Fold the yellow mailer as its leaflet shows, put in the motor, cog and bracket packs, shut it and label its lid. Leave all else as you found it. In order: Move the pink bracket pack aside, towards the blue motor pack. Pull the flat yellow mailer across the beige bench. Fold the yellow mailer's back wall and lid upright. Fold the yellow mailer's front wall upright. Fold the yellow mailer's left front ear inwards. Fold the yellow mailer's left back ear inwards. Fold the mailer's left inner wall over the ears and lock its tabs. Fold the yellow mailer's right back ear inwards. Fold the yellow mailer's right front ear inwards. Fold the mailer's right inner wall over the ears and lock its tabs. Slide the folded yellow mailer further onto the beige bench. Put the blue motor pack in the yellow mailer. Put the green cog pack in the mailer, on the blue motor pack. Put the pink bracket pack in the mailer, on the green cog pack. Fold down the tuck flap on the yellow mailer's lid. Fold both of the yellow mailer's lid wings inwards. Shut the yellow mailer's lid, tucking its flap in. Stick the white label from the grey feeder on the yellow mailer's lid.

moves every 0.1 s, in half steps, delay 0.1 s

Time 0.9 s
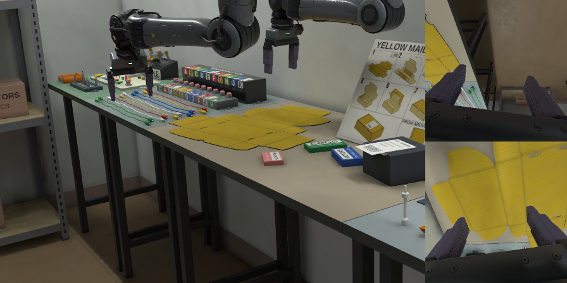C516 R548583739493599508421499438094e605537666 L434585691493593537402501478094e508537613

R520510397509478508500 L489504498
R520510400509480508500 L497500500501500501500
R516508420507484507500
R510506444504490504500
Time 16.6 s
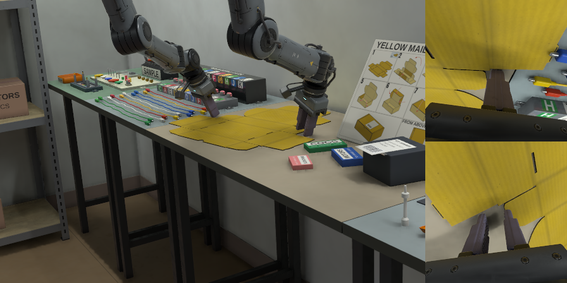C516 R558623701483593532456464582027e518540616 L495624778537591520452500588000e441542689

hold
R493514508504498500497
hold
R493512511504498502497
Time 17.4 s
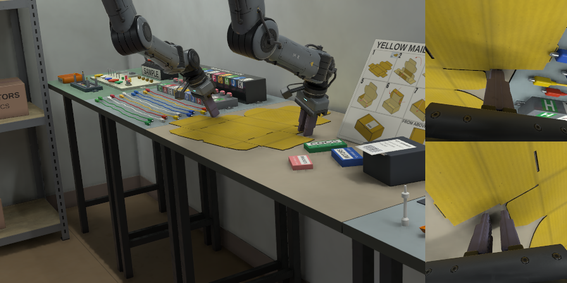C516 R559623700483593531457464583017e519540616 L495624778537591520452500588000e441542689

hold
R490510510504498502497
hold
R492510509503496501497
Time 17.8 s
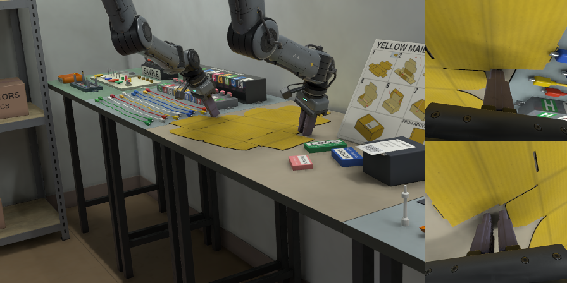C516 R559624701483593532457464583013e519540616 L495624778537591520452500588000e441542689

hold
R493508508504498502497
hold
R494506506503498501497
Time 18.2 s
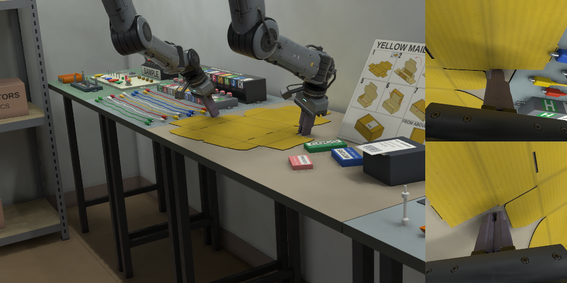C516 R558624701482593532457463582005e519540616 L495624778537591520452500588000e441542689

L498504501
R497502502 L499504498
R493502495 L498502489
R484500484 L494500478
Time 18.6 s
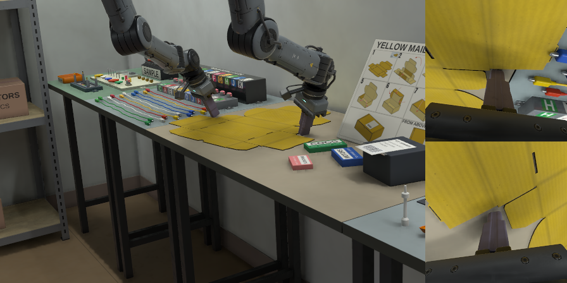C516 R558624702482593533456463582000e519540616 L495624778537590520452500588000e441542689

R475498468 L489498469
R466498457 L482498464
R457500451e458516448 L476500463
R450500446e457514442 L472502461
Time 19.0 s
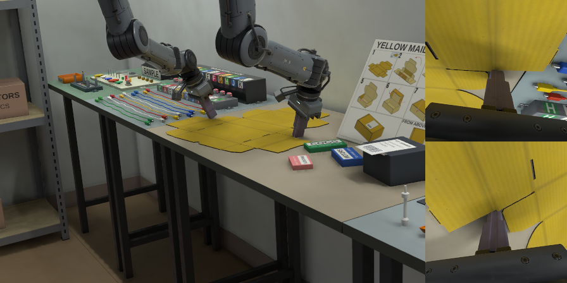C516 R552624694482593533456462581000e512543611 L492623771537590521452500588000e439544682

R452502442 L473502458
R454502441 L476502454
R457502442 L478500455e493502448
R458502439 L479502452
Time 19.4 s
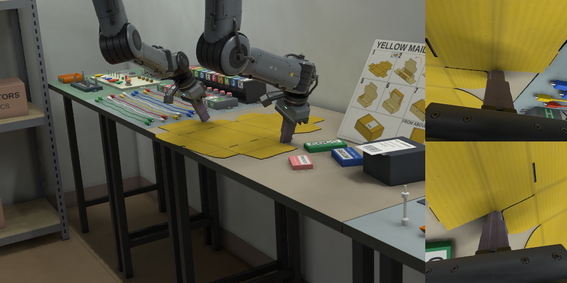C516 R541624682482593533456462581000e501545598 L486623761537590521452500588000e435545671

R458500439 L479502452
R452500442 L475502457e471502462
R449502449 L472502461e461502469
R449502456 L471500466e460500475
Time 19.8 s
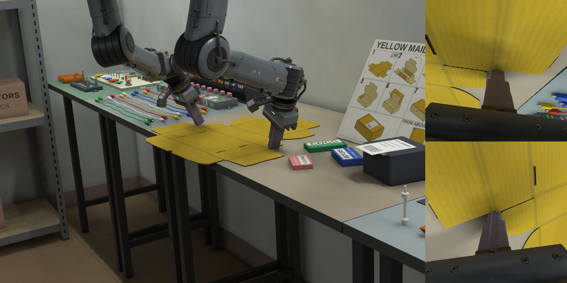C516 R531624668482593533456462581000e489545587 L481623751537591521452500588000e432545661

R457502462 L477500472e467500480
R469500474 L483502482
R481500488 L488502491
hold
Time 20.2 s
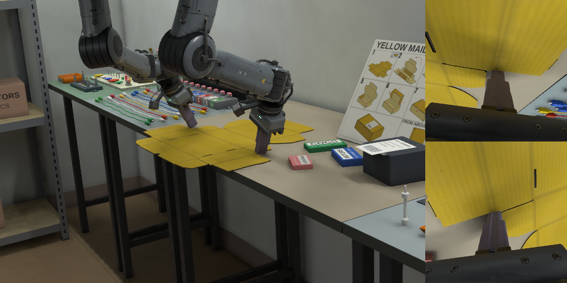C516 R522624661482593533456462581000e482542578 L476623746537591521452500588000e425545656

R499500498
hold
hold
R503496501 L501494502
R504490500 L503490501
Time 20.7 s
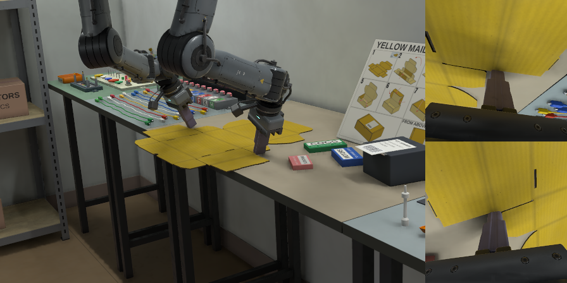C516 R522624661482593533456462581000e481542577 L475623745537591520452500588000e425545655

R504492500501502502500e519504489
Re546510471
Re557512467
Re560510468 L500500500
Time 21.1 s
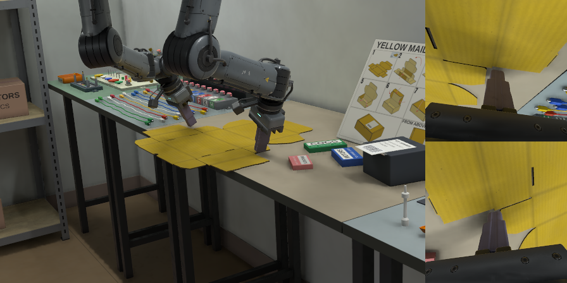C516 R523622661482592534457462582000e486543574 L476622745537591520452500588000e425545655

R498500501e565508469
Re569504471
Re573500474
Re575498477
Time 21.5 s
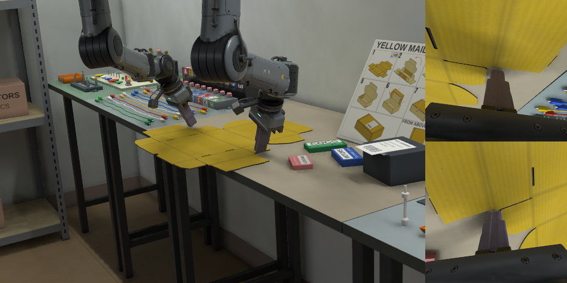C516 R522622661482592533457462582000e500545567 L476622745537591520452500588000e425545655

Re577496481
Re577492485
Re577488490
Re576486495
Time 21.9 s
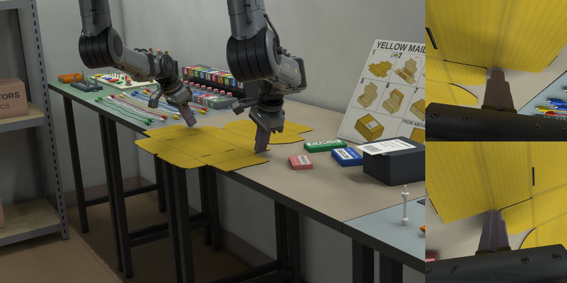C516 R522622661482592533457462582000e517543562 L476622745537591520452500588000e425545655

Re576484500
Re575480505
Re572478509
Re570476513
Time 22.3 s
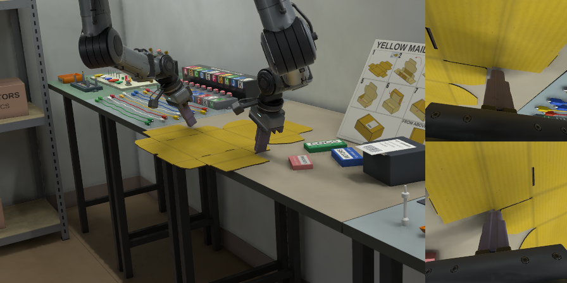C516 R522622661482592533457462582000e534540562 L476622745537591520452500588000e425545655

Re565476516
Re562474519
R500498500e558474520 L500498500500500500540
R508484502503506510500e540476505 L497484490502500499540e488498488
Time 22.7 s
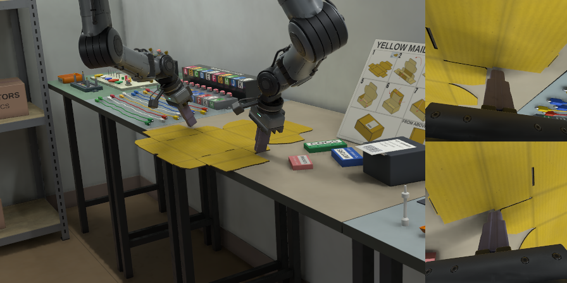C516 R522622661482592534457462582000e549534565 L476622745537591520452500588000e425545655

R519468505508516521500e521480485 L494468478504500495540e475494473
R533462518513526534500 L485462451506500487540e451488452
R547462533516534544500 L478464427508500482540e421480435
R560466548517536546500 L473472409511500480540e400466424
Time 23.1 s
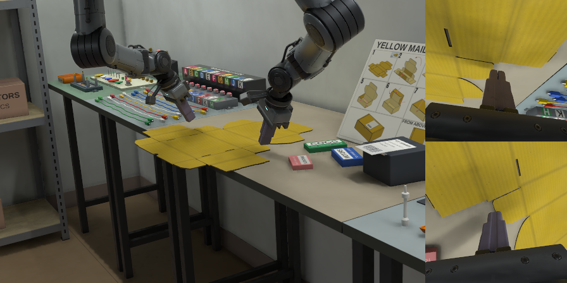C516 R527616663473587542473452583000e555530563 L474616740541588523452500588007e419544648

R570474561516534544500 L469482400512500477540e394452421
R579484572517532541500 L468490394512500477540e415442418
R581490576514528536500 L469496395510500478540e426436425
R579494577511526531500 L469504395510500478529e441434435
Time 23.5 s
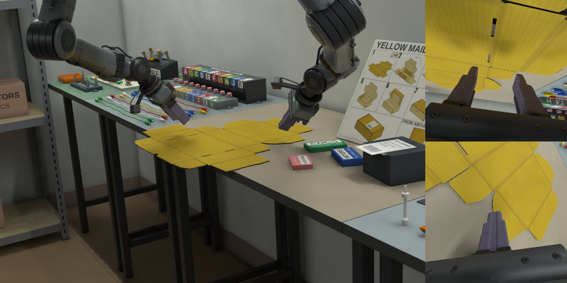C516 R542611676459568561514439578000e556530568 L467612718554578531451500587065e398534631

R576500576512522528500 L467510399513502479500
R566502566510518522500 L470522404513500479500
R556502553507514517500 L474532416511500480500
R535504533503510510500 L481538439509500483500
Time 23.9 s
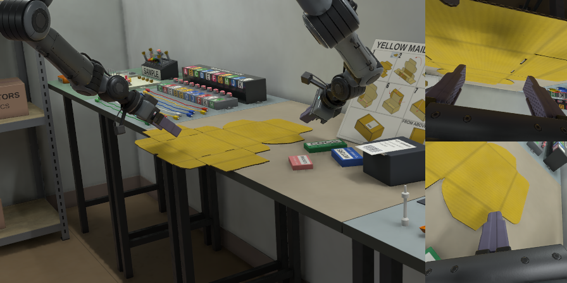C516 R559610692457553573540439568000e558531587 L460614696566565537452500587094e389521618

R516504516500506504500 L489538465506500490500
R506506506 L494532482
R500506504 L500526496
R494512513 L501520502
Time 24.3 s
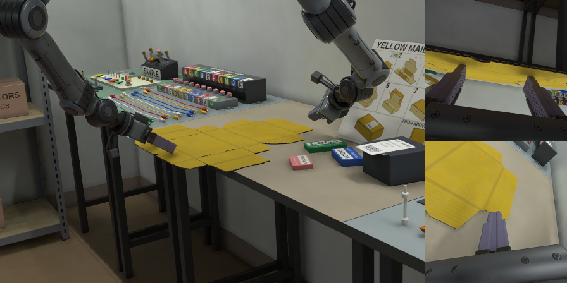C516 R564611697458550576547440565000e558530595 L457622686571558540451500587094e388521618

R488520523 L498512501500500500500
R482526533 L498506501
R476528539
R479522540e486490564 L500498500
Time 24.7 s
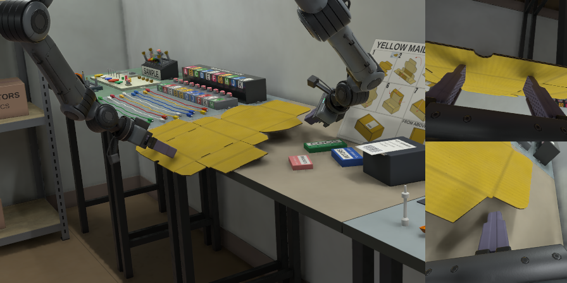C516 R561615702458550576546440565000e557529603 L457625686572557540452500587094e388523620

R482516533e487488554 L500492500
R490510519e489492537 L500484500
R496504509e494496517 L503478501
R499502503e499498505 L512476505502500496500
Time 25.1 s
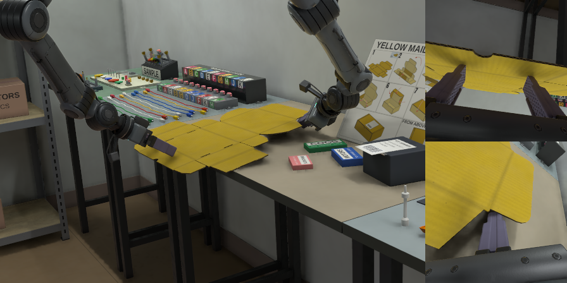C516 R557618708458550576546440565000e553527615 L457624686572558540452500587094e388521619

L526476513505500493500
L548482527507500484500
L565490536512500477500e507538540
L565500536514500476500e509542551
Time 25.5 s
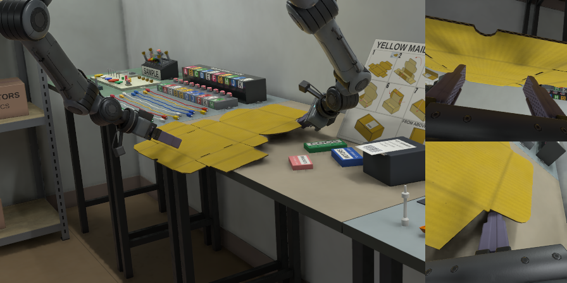C516 R557619709458550576546440565000e553527616 L461619688574554541451500587094e389523619

L552510530511500480500
L534516519508500486500
L517516509503500494500
L504514502
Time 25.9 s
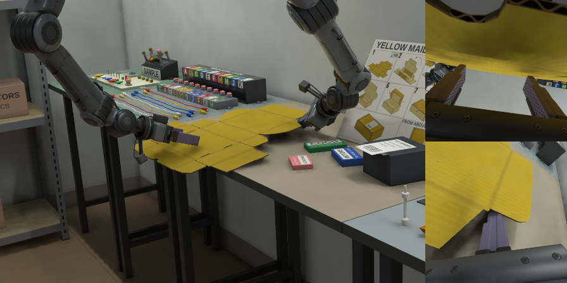C516 R557619709458550576546440565000e553527616 L475620696582535545451500587094e393531629

L500512500500500500500
hold
hold
hold
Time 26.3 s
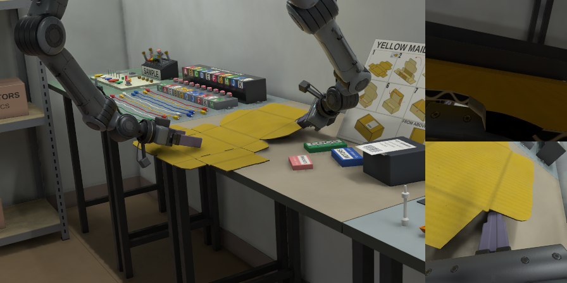C516 R557619709458550576546440565000e553527616 L476621697582533546451500587094e394533631

R493488504502496496500
R486476508505492493500
R478458506509486483500
R471440503513480474500
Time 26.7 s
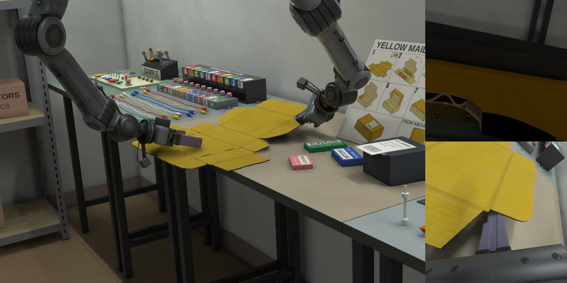C516 R556615710458550575541436565000e554528612 L476621697583533546452500587094e394533631

R470430492516476468500
R466424485518474464500
R457424481520472463500
R450428478519472466500e525488439
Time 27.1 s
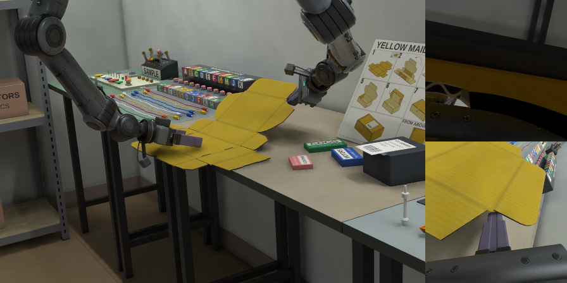C516 R549599708458553574510422561000e558530594 L476621697583533546452500587094e394533631

R445434477517472469500
R443440473513472474500
R437448472509474479500
R433454468506474483500
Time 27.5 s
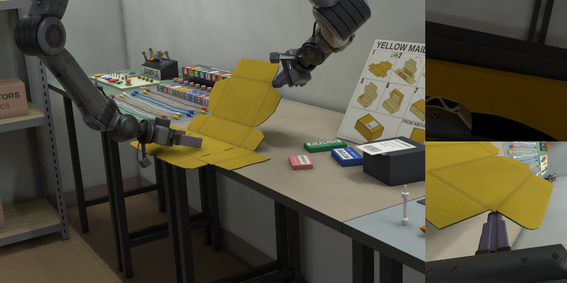C516 R538585702455555571479417551000e563528582 L476621697583533546452500587094e394533631

R429462465505470485500
R428470463507466484500
R427480462507462484500
R426492460503460485500
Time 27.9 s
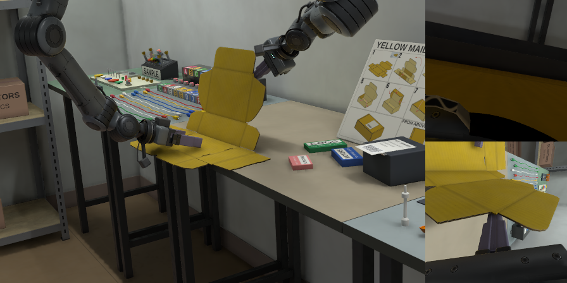C516 R525578696448557563460418541000e565525578 L476621697583533546452500587094e394533631

R429506461499460487500
R431520464497460490500e506496538
R435538468492466493500
R444552475490474494500
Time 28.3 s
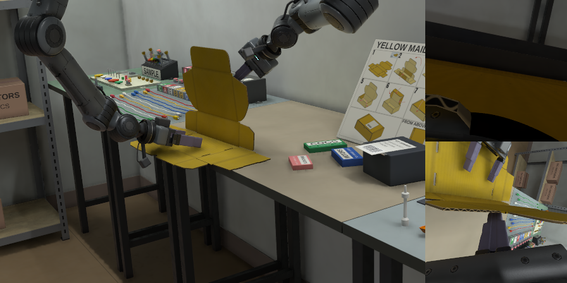C516 R507580686436564543440424524000e567524583 L476621697582533546451500587094e394533631

R452564484491478492500
R461574493493482488500
R470580501495484484500
R478580506500484479500
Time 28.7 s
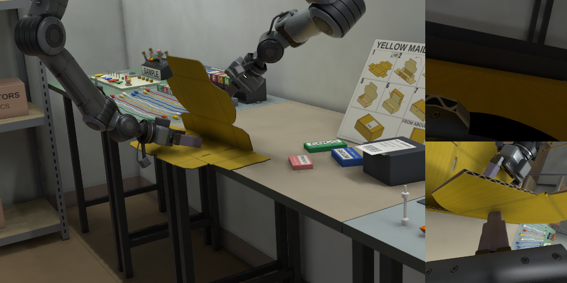C516 R498592684435570530433429519000e562527593 L476621697582533546451500587094e394533631

R485574511502486476500
R489564509506486474500
R491550508508484474500
R490538503508484474500
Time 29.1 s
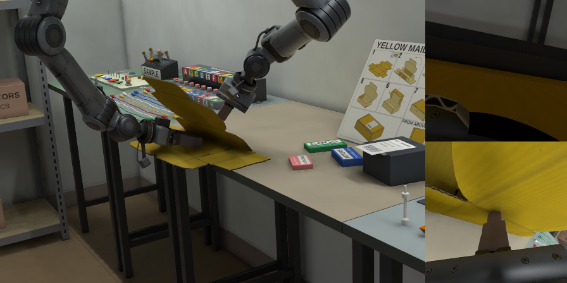C516 R494610686446581524418443508000e557530602 L476621697582533546451500587094e394533631

R489530502509486476500
R487530498510488478500e494502510
R489530497508494482500
R489532497504498486500
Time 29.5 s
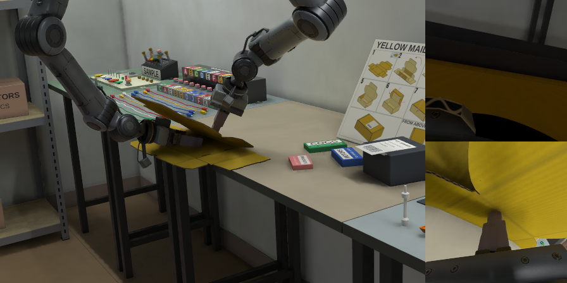C516 R492614686457587525410457494000e555530606 L477621697582533546451500587094e394533631

R489530497501500490500
hold
R492524498
R492522498501502497500
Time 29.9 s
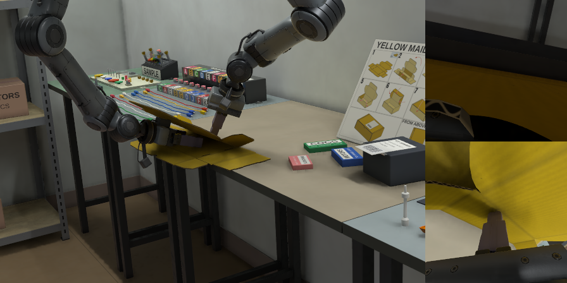C516 R491615686461589525408462493000e554530607 L477621697583533546451500587094e394533631

hold
R495520499
hold
hold
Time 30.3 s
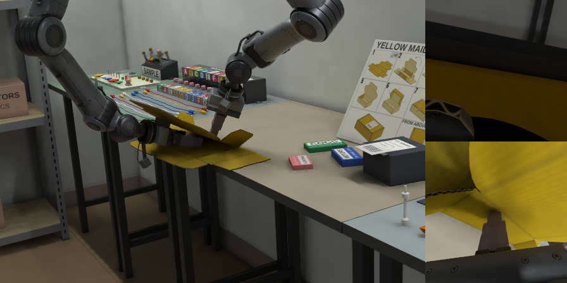C516 R491616686462589525408462493000e554530607 L476621697583533546451500587094e394533631

hold
hold
hold
hold
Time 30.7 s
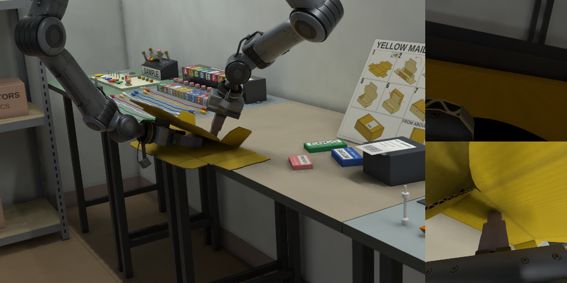C516 R491617686462589525407463493000e554530607 L476621697583533546451500587094e394533631

hold
hold
hold
hold
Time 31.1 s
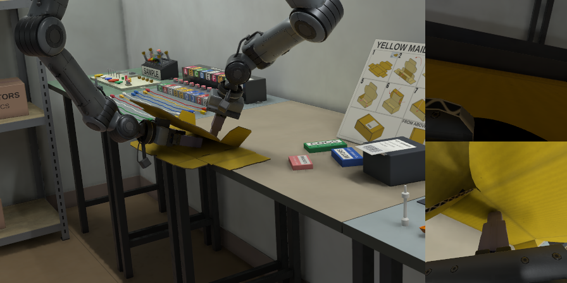C516 R491617686462589525407463493000e554531607 L476621697583533546451500587094e394533631

hold
hold
hold
hold
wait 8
